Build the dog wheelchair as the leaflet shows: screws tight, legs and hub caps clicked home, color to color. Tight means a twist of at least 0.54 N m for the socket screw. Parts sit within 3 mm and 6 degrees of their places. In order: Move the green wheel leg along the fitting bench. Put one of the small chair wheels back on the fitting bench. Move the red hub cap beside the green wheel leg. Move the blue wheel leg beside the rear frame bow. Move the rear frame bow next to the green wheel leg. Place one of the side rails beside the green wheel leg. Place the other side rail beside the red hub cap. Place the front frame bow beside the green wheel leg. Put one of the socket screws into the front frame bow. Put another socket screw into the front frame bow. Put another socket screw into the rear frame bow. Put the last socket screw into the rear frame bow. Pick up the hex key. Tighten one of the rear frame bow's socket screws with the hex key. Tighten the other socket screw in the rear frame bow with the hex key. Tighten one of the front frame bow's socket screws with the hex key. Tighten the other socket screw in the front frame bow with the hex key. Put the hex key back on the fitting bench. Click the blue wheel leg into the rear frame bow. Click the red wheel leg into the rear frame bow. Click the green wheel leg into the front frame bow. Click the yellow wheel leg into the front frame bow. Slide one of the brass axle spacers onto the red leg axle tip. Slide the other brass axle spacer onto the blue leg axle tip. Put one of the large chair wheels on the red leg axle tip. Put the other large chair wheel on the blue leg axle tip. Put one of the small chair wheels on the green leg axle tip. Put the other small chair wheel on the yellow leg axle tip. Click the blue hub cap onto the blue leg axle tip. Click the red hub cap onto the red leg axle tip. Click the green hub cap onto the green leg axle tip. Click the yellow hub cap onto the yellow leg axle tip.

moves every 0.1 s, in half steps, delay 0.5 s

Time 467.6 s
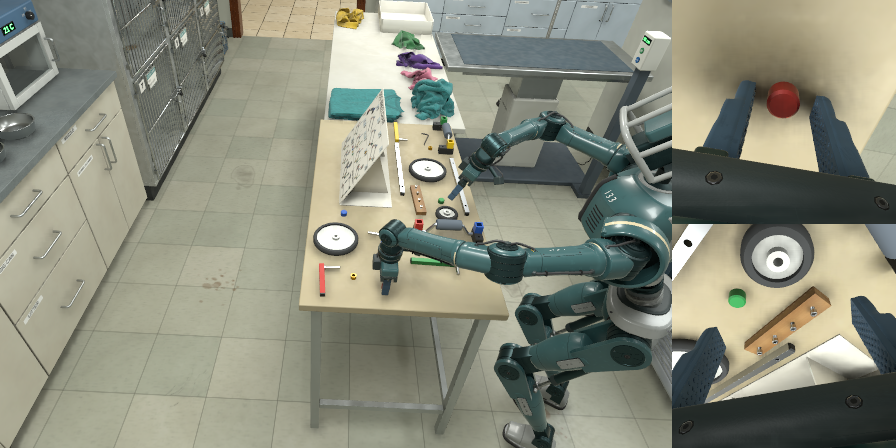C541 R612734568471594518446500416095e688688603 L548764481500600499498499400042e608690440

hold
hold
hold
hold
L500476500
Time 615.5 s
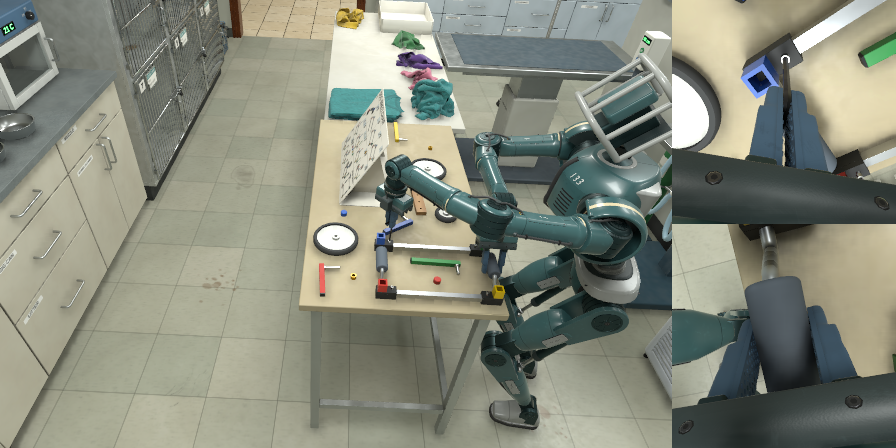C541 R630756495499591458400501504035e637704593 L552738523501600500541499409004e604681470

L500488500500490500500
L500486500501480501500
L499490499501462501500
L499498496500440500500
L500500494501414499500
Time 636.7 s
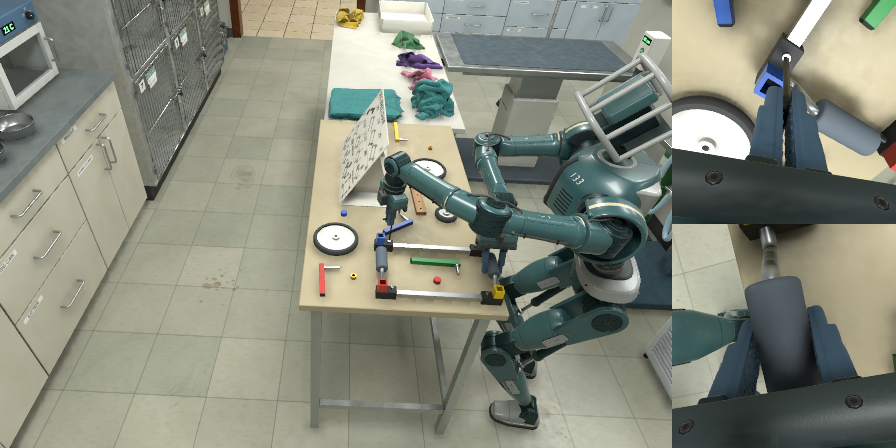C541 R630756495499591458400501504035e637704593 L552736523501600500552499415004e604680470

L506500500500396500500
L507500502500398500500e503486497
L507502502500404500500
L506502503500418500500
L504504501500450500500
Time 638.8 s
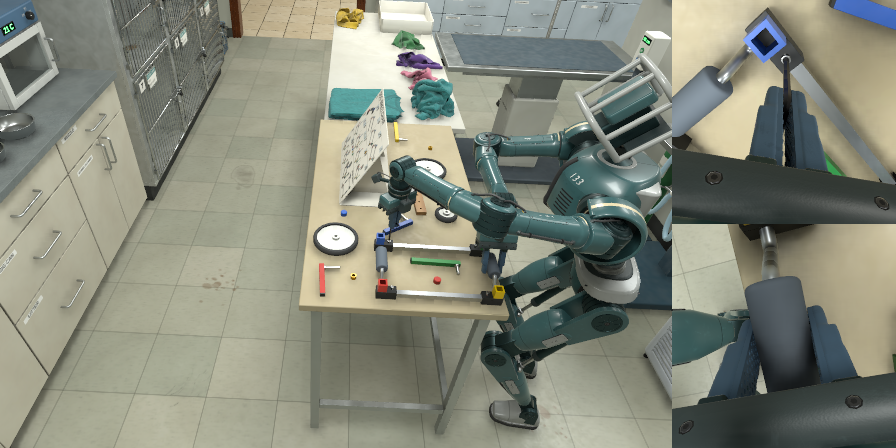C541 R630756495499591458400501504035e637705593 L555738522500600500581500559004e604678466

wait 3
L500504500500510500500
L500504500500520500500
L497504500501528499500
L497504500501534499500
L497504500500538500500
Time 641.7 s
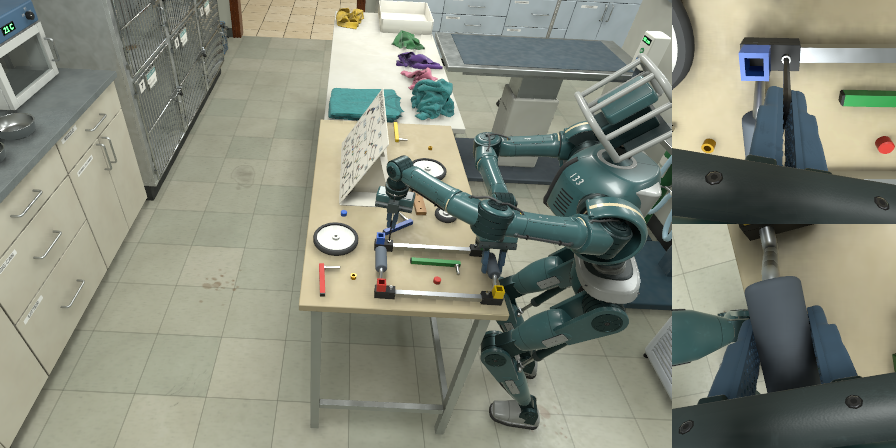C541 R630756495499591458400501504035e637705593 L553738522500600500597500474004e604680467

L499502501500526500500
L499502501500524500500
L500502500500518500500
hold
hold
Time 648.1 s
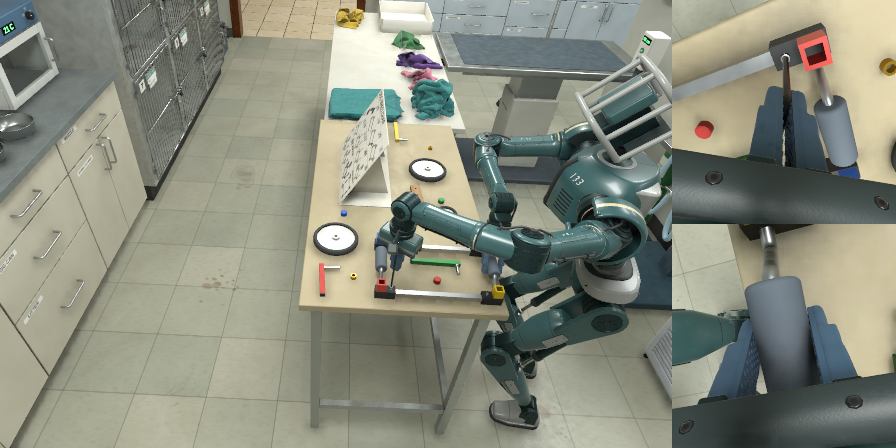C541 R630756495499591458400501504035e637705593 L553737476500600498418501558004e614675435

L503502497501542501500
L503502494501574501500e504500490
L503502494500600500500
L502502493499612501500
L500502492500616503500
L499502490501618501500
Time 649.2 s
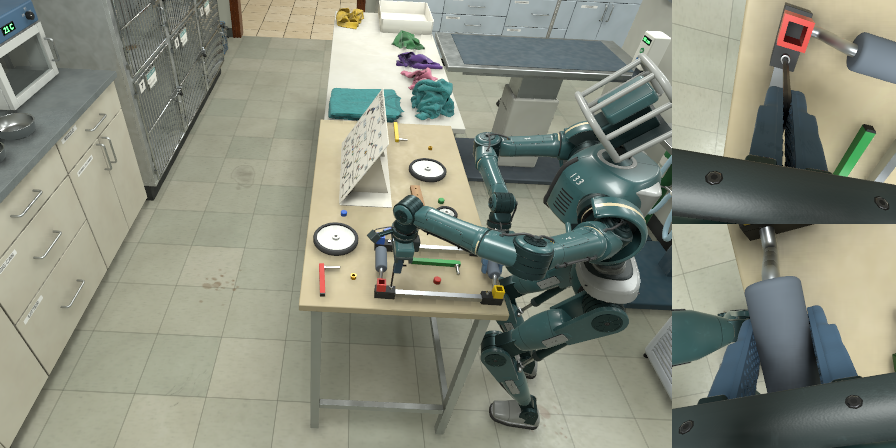C541 R630756495499591458400501504035e637705593 L553737474500600500521500598004e615677431

L490502498499618501500
L492502500500618503500
L491502503501616501500e494502508
L491502503500618500500e494500511
L493502507500618500500e493502513
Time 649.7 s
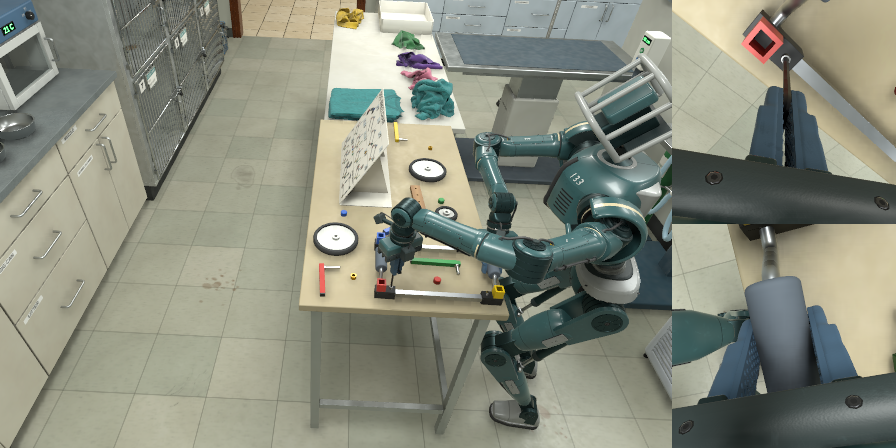C541 R630756495499591458400501504035e637705593 L552737472501600501596499526004e614679431

L494502508500618500500
L496502507500612500500
L498502507501604501500
L499498504501574501500
L500494503
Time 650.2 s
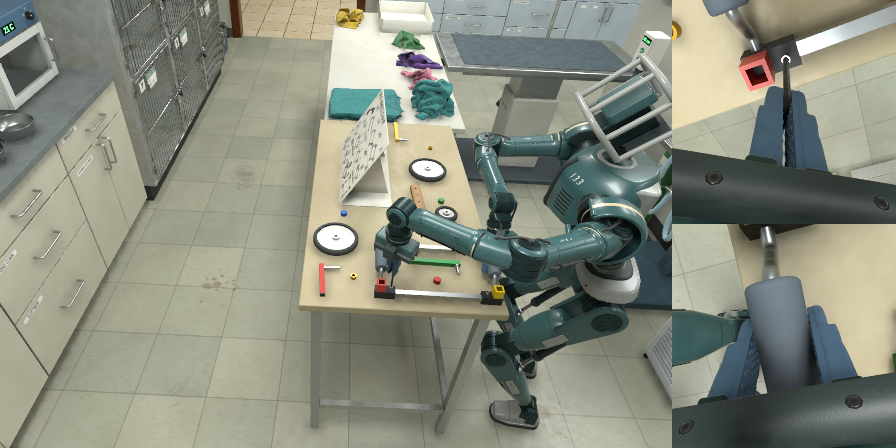C541 R630756495499591458400501504035e637705593 L550737473502600500568499426004e613680434

L499490501500498500500
L500486500499486501500
L500488497499472501500
L501496496500450500500
L501500496501426499500
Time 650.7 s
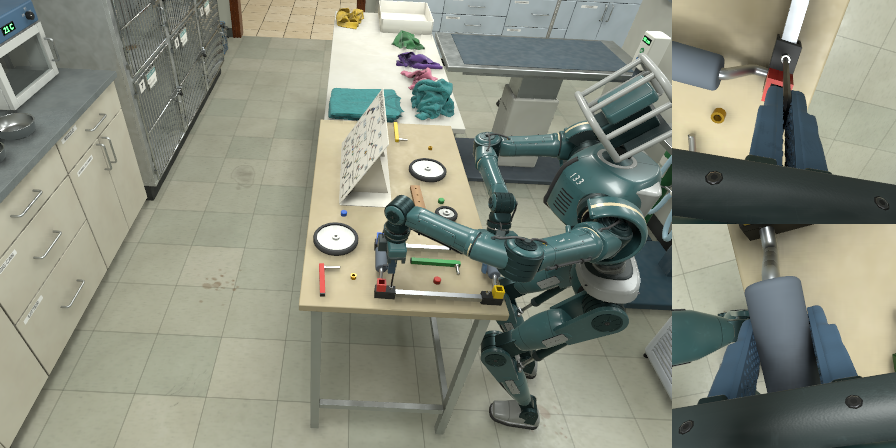C541 R630756495499591458400501504035e637704593 L549737474502600500499500400004e612681435

L503500494500406500500e507490493
L504500493500392500500
L506500494500386500500
L506500494500386500500
L509500497500386500500
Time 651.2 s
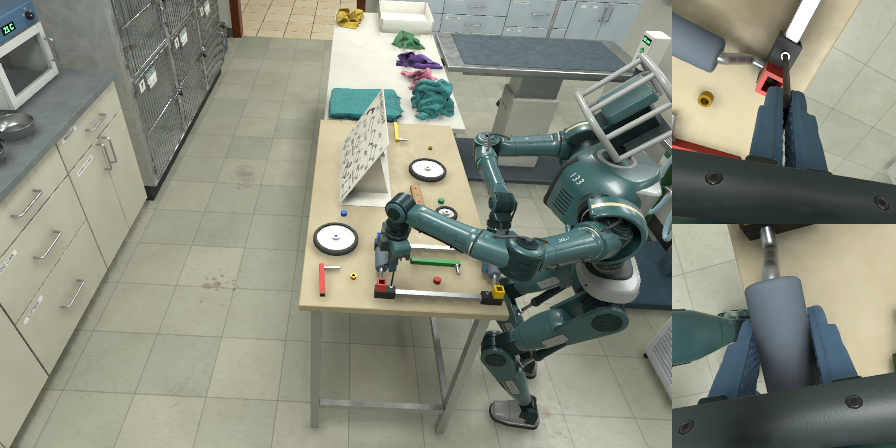C541 R630756495499591458400501504035e637704593 L549735474502600500536499407004e612680435

L508500500500386500500
L508500500500386500500e507488493
L507500502500388500500
L507500504500388500500
L506500506500388500500
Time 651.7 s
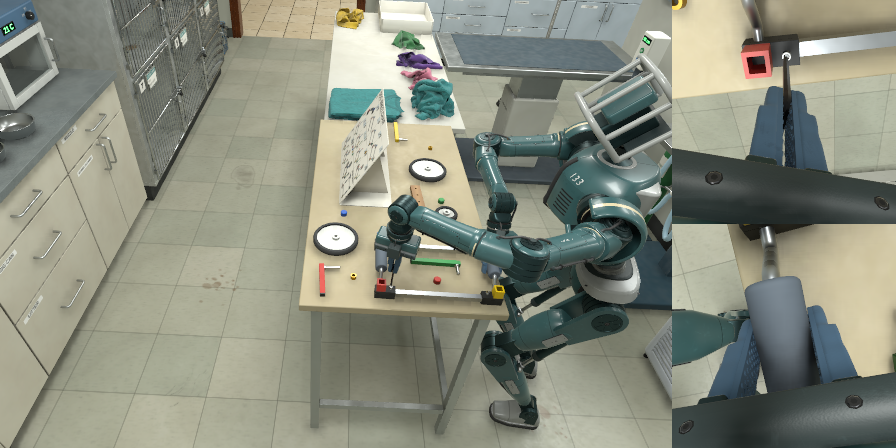C541 R630756495499591458400501504035e637705593 L551735472501600500599499484004e614679432

L506498506500386500500
L504500507501386499500e500492503
L503500509501386499500e498488507
L500500508500386500500e497490508
L497500508500386500500
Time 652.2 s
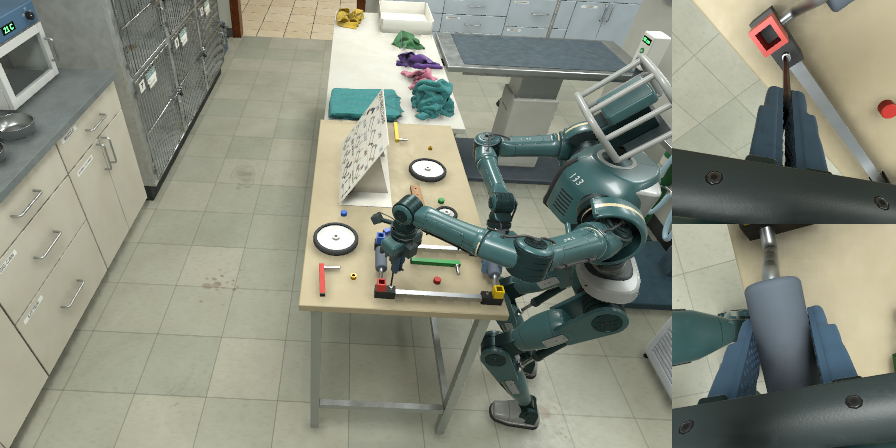C541 R630756495499591458400501504035e637705593 L553735473499600500563500578004e615677431

L496500507500388500500
L496500507500388500500
L494500506500386500500e496486515
L494500503499386499500
L493498501500388500500
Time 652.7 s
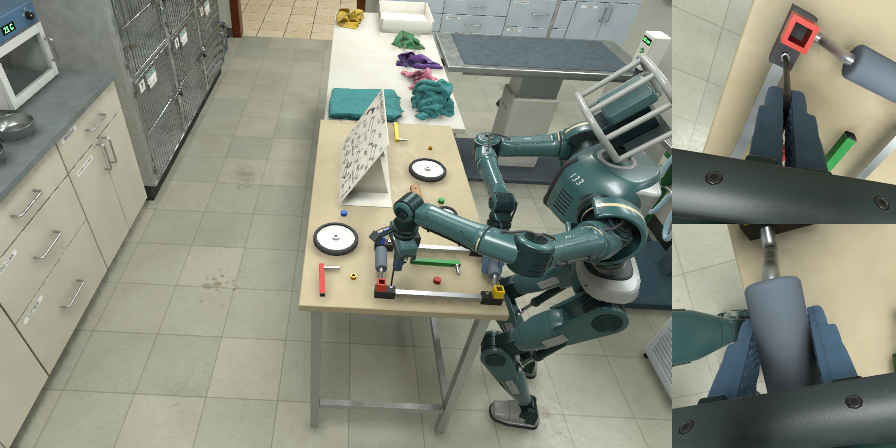C541 R630756495499591458400501504035e637705593 L553735475499600499462500592004e615675432

L493500501500386500500
L492500500500390500500
L493502498500400500500
L496502499500428500500
L499502499500466500500
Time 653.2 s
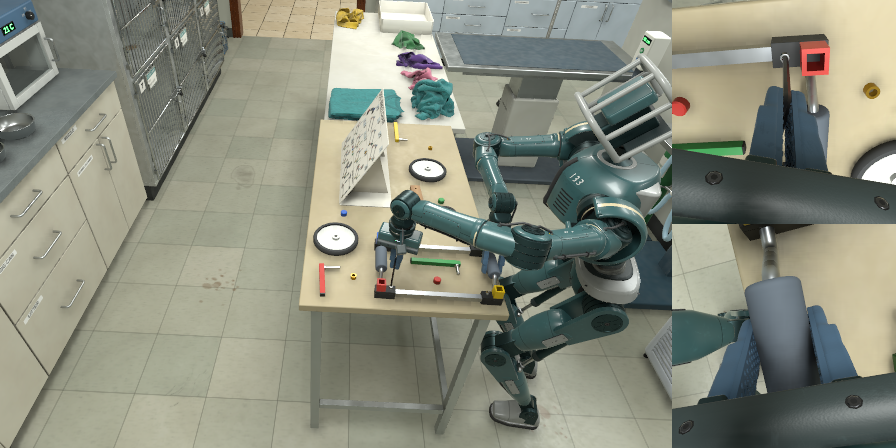C541 R630756495499591458400501504035e636705593 L552735476500600498401500513004e614672436

hold
hold
hold
hold
L500502500
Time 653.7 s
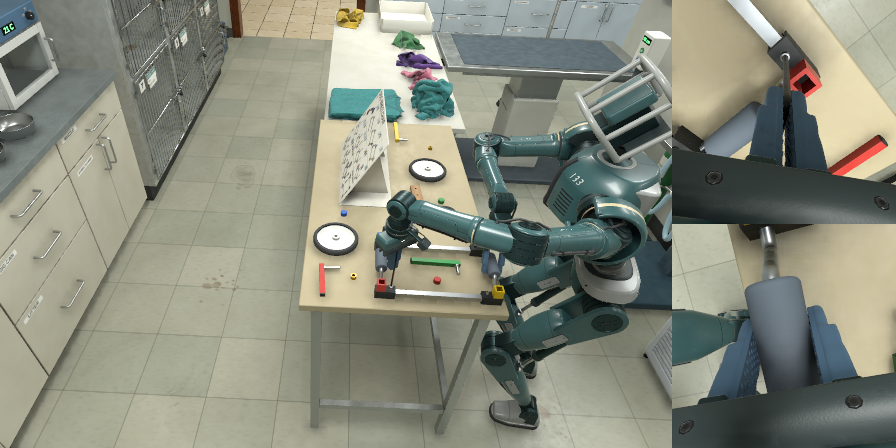C541 R630756495499591458400501504035e637705593 L550736476501600498419500442004e613672438

hold
L500506500
L500508500501504499500
L503508500501528499500
L504504501500558500500
L506502503499586501500e503500494
L507502502500604500500
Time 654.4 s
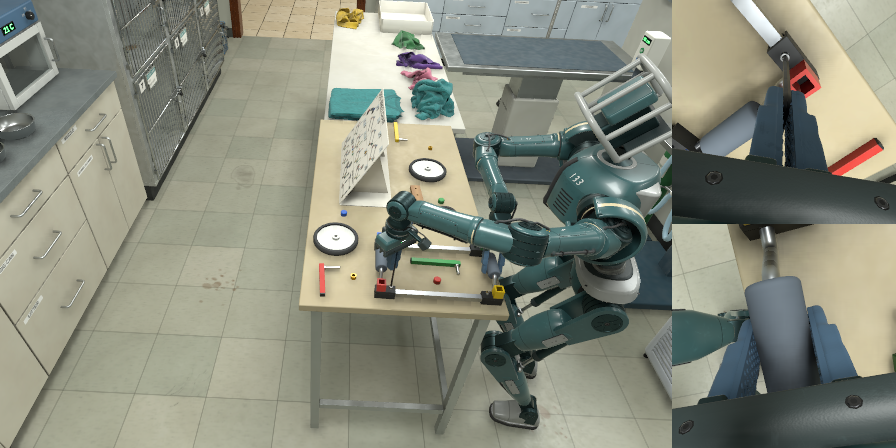C541 R630756495499591458400501504035e637705593 L550737476501600498418500442004e613672438

L507502499500614500500
L507502496500616500500
L507502496500616500500
L506502494500614500500e506504489
L504502493500614500500e506502489
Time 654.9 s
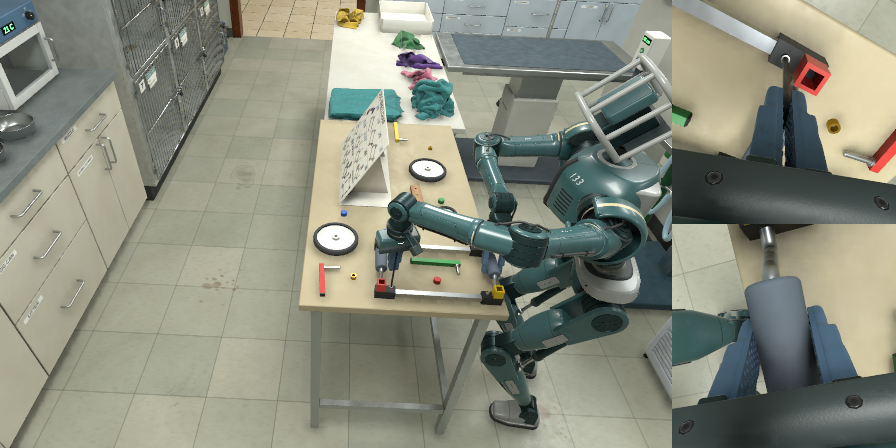C541 R630756495499591458400501504035e637705593 L551737476501600498400501509004e613673436

L503502492501616501500e504506487
L502502490501616501500e504508487
L500502492499618501500e503508492
L497502491499616501500
L496502493500614500500
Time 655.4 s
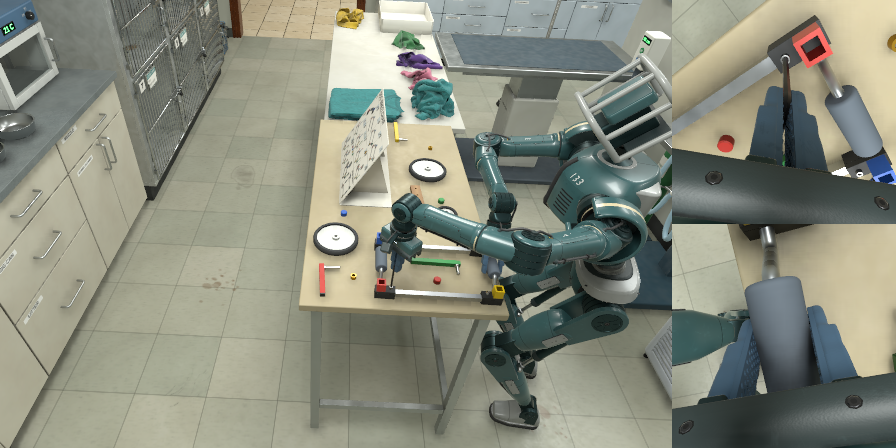C541 R630756495499591458400501504035e637705593 L553737475500600499451501587004e614675433

L494502494500614500500
L493502496501616501500
L492502497501616501500e497506503
L492502497501614501500e497498506
L492502500499616501500e494502508
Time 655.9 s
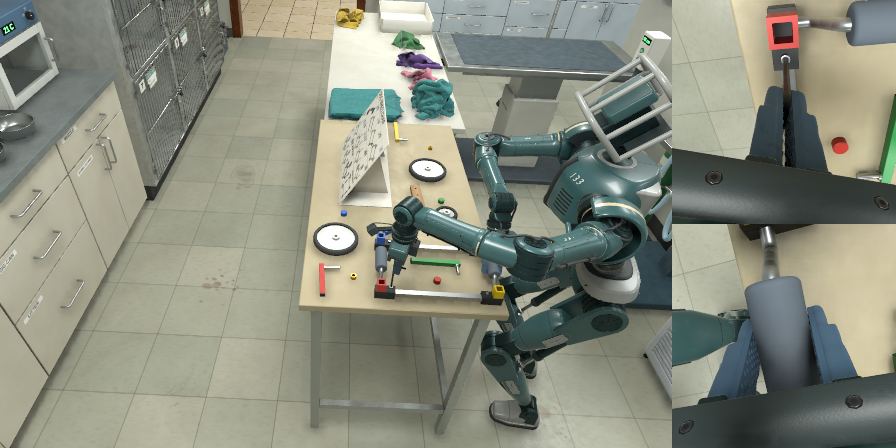C541 R630756495499591458400501504035e637705593 L553737473500600500555500584004e615677431

L491502503499616501500
L491502503500616500500
L491502506501616501500
L493502507501616501500
L494502508500614500500
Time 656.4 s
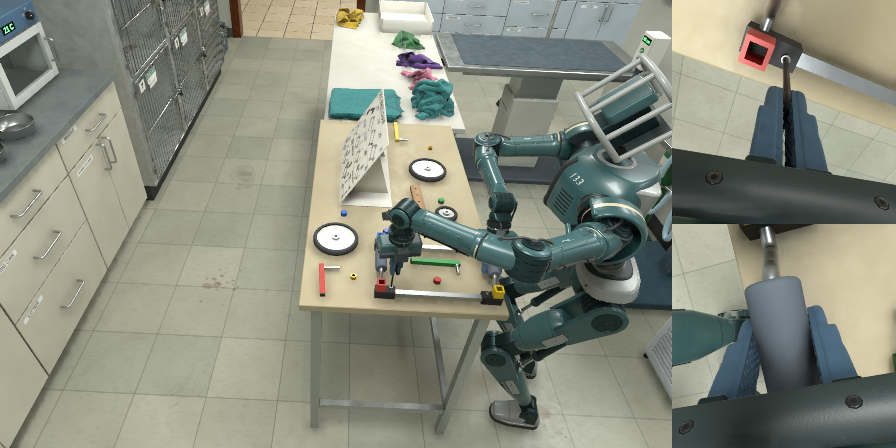C541 R630756495499591458400501504035e637705593 L551737472501600501600499492004e614679432

L496502507500606500500e496498510
L498500507501592501500
L499496504501552501500
L499492501500512500500
L500488500500490500500
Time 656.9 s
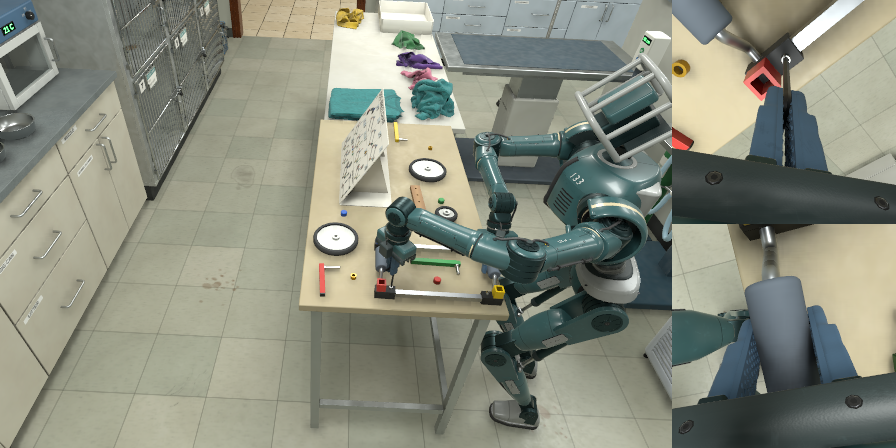C541 R630756495499591458400501504035e637704593 L549737473502600500540499409004e612681435

L500486500499480501500
L500490497499462501500
L501498496500440500500
L502502493501414499500
L504500493500396500500
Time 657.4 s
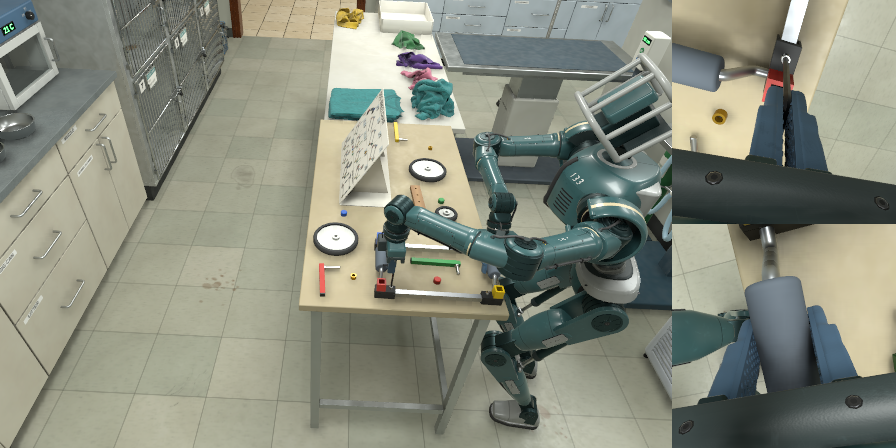C541 R630756495499591458400501504035e637704593 L549737474502600500503500400004e612680435

L507500493500388500500e509490489
L507500496500386500500
L506500497500386500500
L507500499500388500500
L507500499500388500500
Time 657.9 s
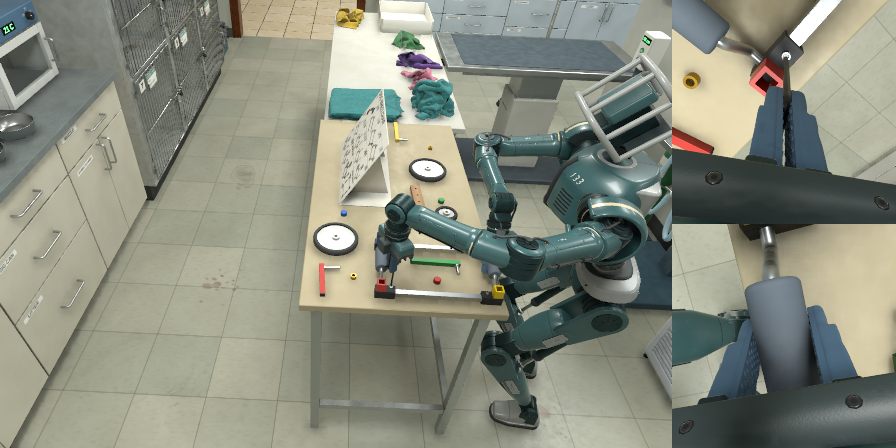C541 R630756495499591458400501504035e637704593 L550735473502600500562499422004e613680434

L508500500500386500500
L508500503500386500500e504488496
L507500504500388500500
L504498507500388500500
L504500507500386500500
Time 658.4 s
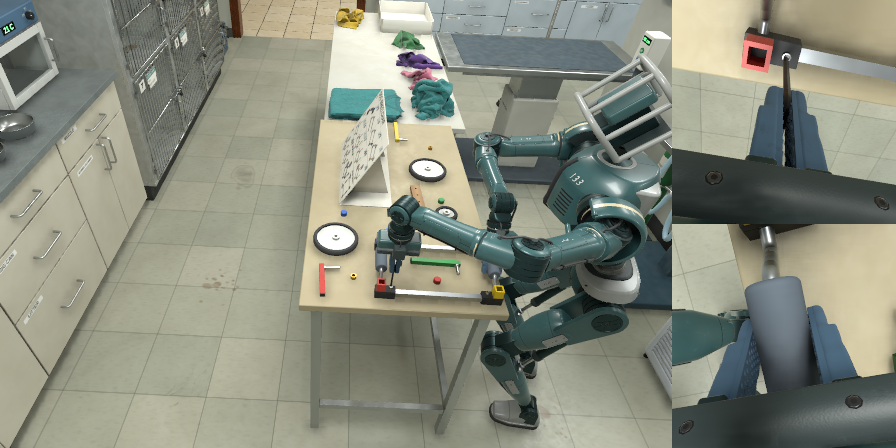C541 R630756495499591458400501504035e637705593 L552735472500600500596500526004e614678432

L503500509500386500500
L501500507500386500500e498490507
L500500508501388499500
L497498508501386499500
L496500507499386499500
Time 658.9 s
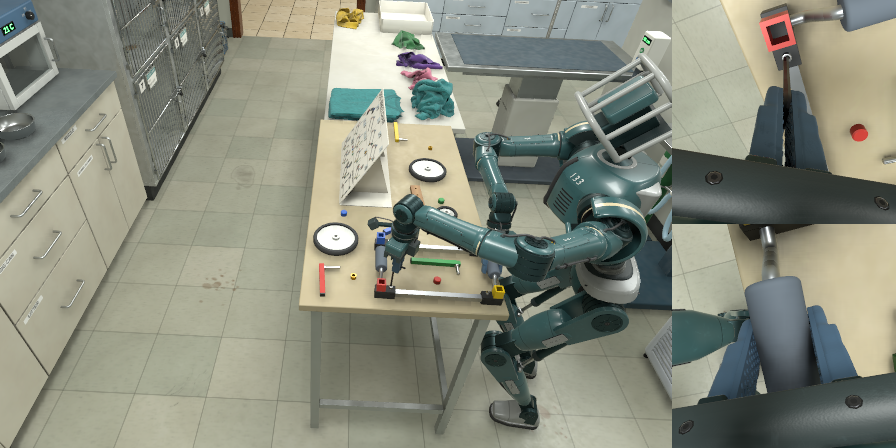C541 R630756495499591458400501504035e637705593 L553735474499600500535500594004e615676431

L494500506499386499500e497488514
L493500504500386500500e497486514
L494500503500386500500
L493500501500388500500
L492500500500386500500
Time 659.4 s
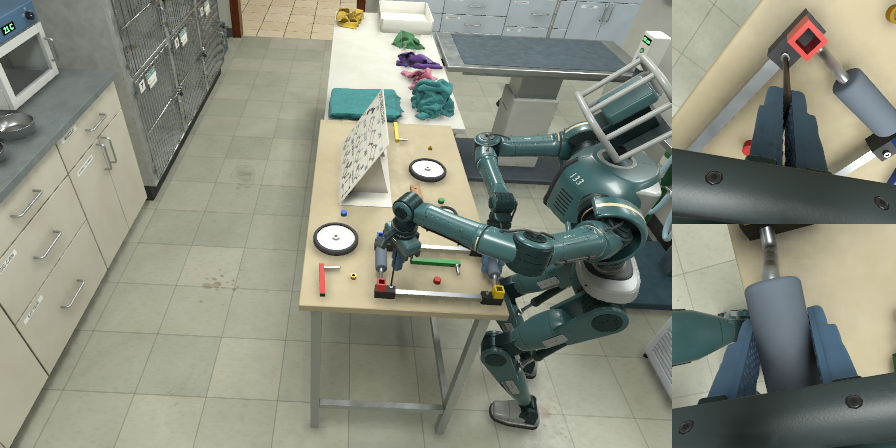C541 R630756495499591458400501504035e637705593 L553735476500600498428501569004e614674434

L493502498500396500500
L493502498500412500500
L496502499500446500500
L500502500500482500500
hold
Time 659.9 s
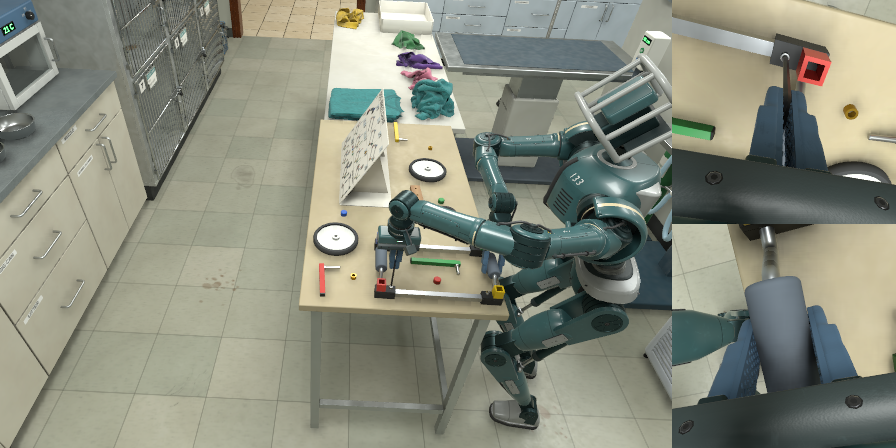C541 R630756495499591458400501504035e637705593 L551735476501600498404500472004e613672437

hold
hold
L501502499499500499500
L501506499
L500510500500504500500
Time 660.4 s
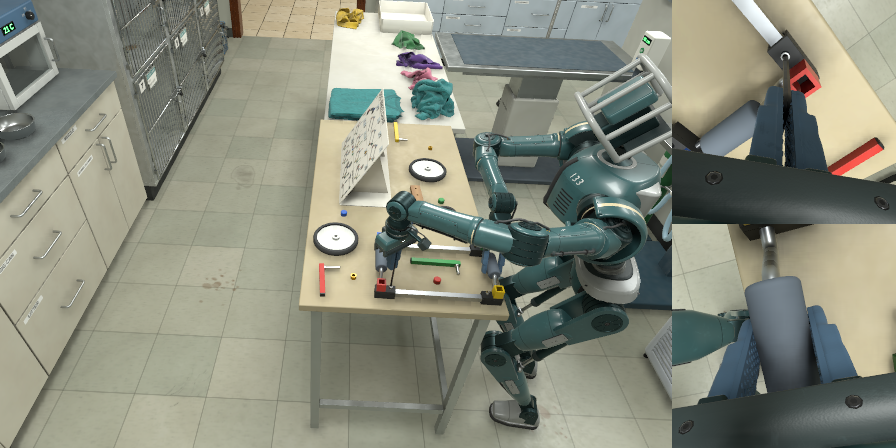C541 R630756495499591458400501504035e637705593 L550736476501600499418500442004e613672438

L501508501500528500500
L504504501500558500500
L507502502500586500500e503500494
L508502500500606500500
L507502499500614500500
L509502497500616500500
L507502496500616500500
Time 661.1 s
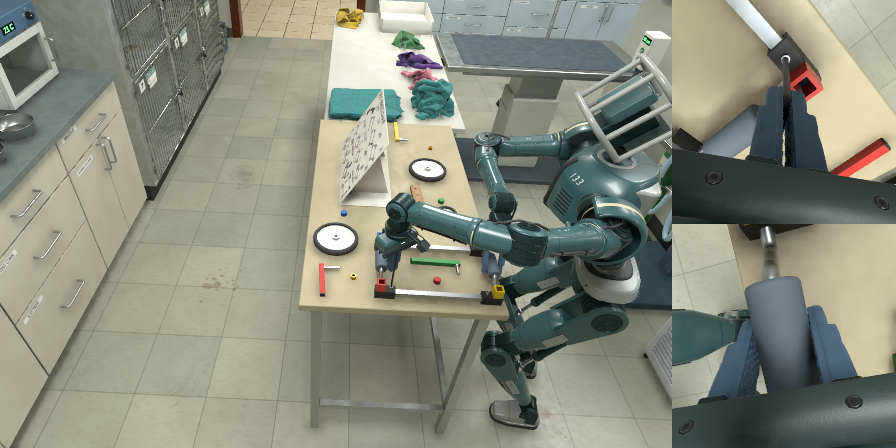C541 R630756495499591458400501504035e637705593 L550737476501600498411500454004e613673437

L506502494500616500500e506502489
L504502493500614500500
L503502492500616500500
L502502490500616500500
L500502492500616500500
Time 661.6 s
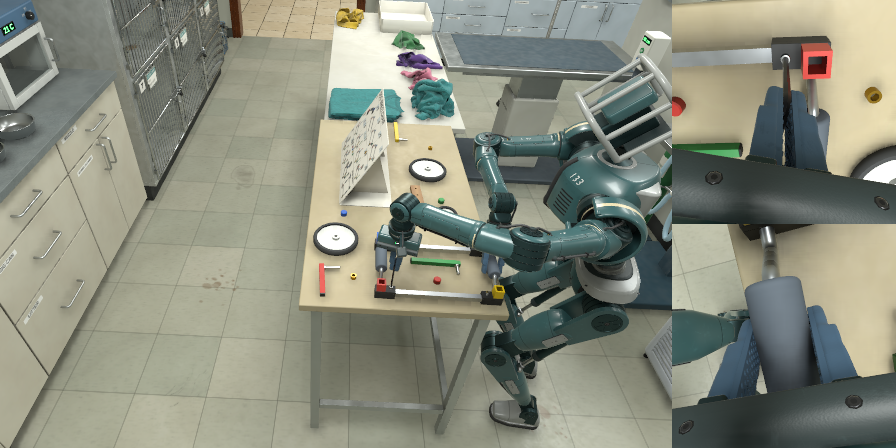C541 R630756495499591458400501504035e637705593 L552737476500600499414501550004e614675434

L497502491499616501500
L496502493499616501500e501506496
L494502491500616500500e500502500
L493502493500616500500e499504501
L493502496500616500500e497508503
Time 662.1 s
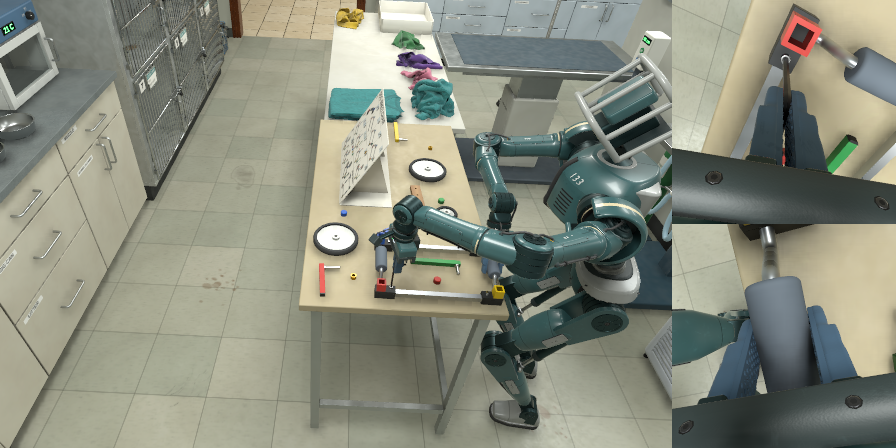C541 R630756495499591458400501504035e637705593 L553738474500600500503500600004e615677431

L492502497500614500500e496504507
L492502500499614501500
L490502501499616501500
L491502503500618500500
L493502504500616500500
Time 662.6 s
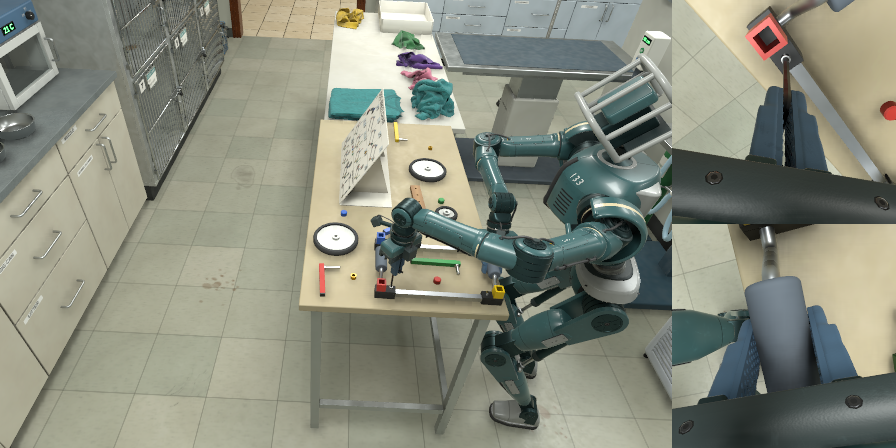C541 R630756495499591458400501504035e637705593 L552738472501600501594499534004e615678431

L494502506501614501500
L496502507500614500500
L496502507500606500500e496498510
L498500507500590500500
L500496503501550501500
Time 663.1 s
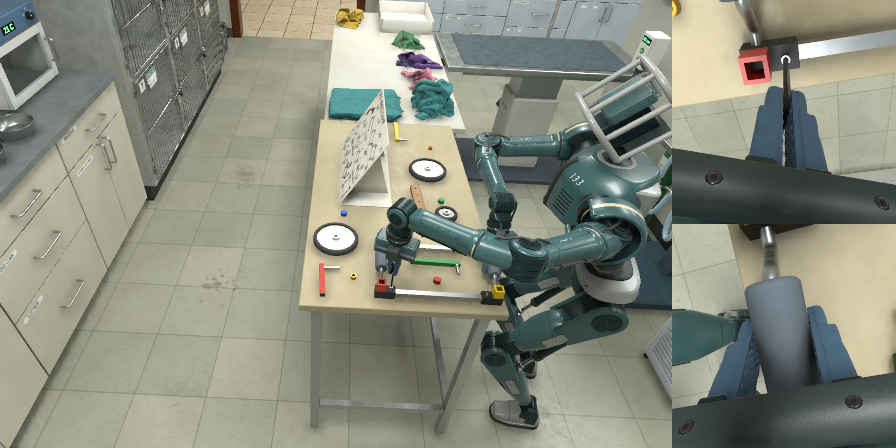C541 R630756495499591458400501504035e636705593 L550738473502600500581499441004e613680434

L500492500500514500500
L500488500500490500500
L500488500500480500500
L500492497500462500500
L501496496500438500500
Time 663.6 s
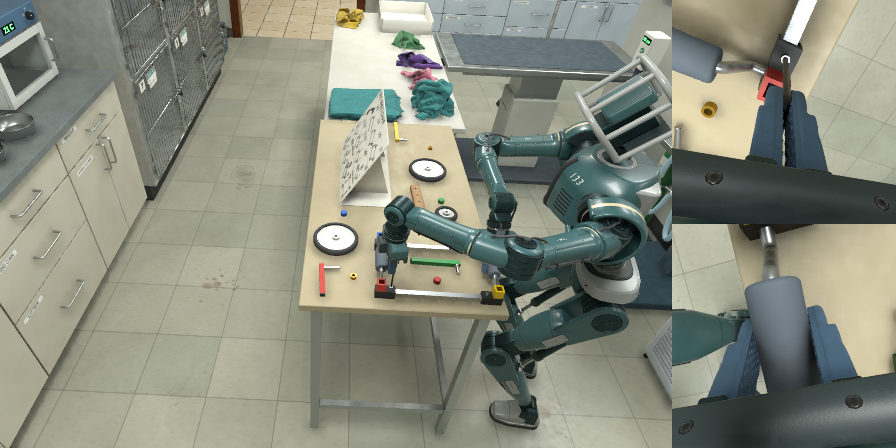C541 R630756495499591458400501504035e637705593 L549738474502600499500499400004e612681435

L503500494500414500500
L504500493500398500500
L504500493500388500500
L506500494500388500500e506490492
L507500496500388500500e504488493
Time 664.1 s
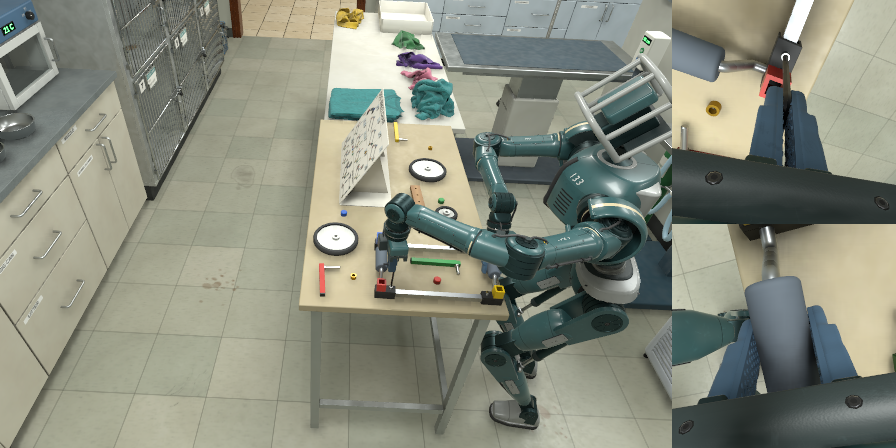C541 R630756495499591458400501504035e637705593 L549736474502600500522499402004e612680435

L507500499500388500500e506492492
L508500500500384500500
L508500503500386500500
L507500504500386500500
L507500504500386500500
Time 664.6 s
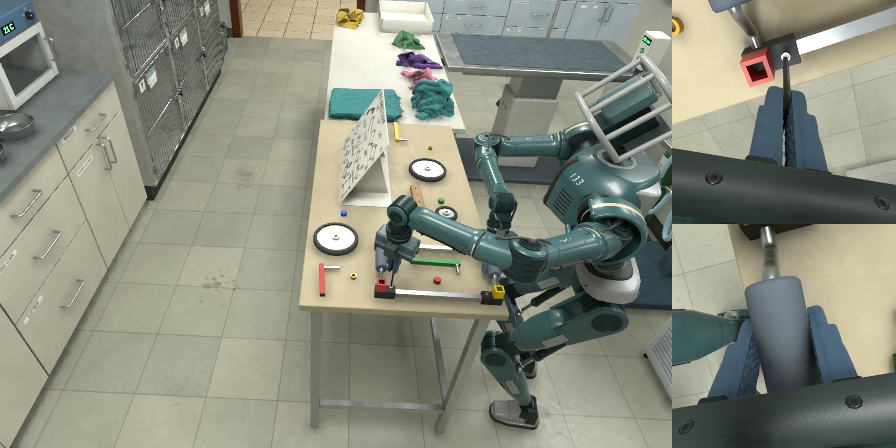C541 R630756495499591458400501504035e637705593 L551736472501600500593499463004e614678432

L506500506500388500500e501490501
L504498507500386500500e500486506
L503498509500386500500e498488507
L501500507500386500500e497490508
L498500507501386499500
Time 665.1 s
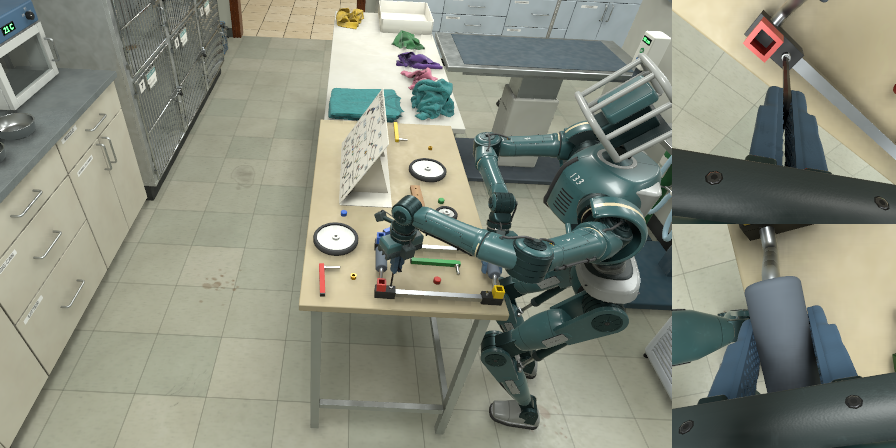C541 R630756495499591458400501504035e637704593 L553736473500600500577500563004e615677431

L498500507501386499500
L496500507500386500500
L494500506499386499500
L493500504499388499500
L493500504500388500500e497486514
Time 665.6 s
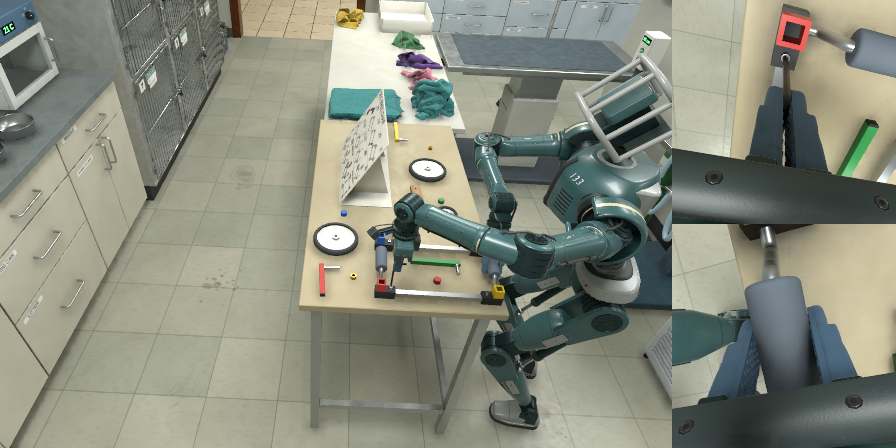C541 R630756495499591458400501504035e637705593 L553736475499600499483501599004e615675432

L493500501500386500500
L492500500500386500500
L493502498500396500500
L494502497500412500500
L497502497500446500500
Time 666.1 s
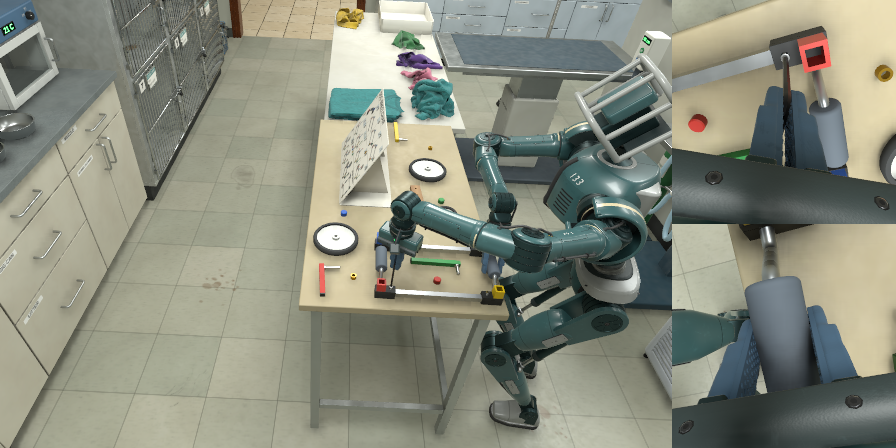C541 R630756495499591458400501504035e637705593 L552736476501600498403501523004e614673436

L500500500500482500500
L500500500
hold
hold
hold
